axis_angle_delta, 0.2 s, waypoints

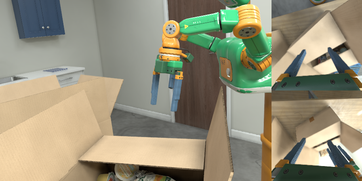R 410 88 346, 24 57 -79, -65 69 31, 80. L 428 289 343, 20 10 -97, -62 78 -5, 80. Camera 489 1028 581, 3 -97 -24, -100 0 -10

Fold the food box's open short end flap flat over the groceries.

done
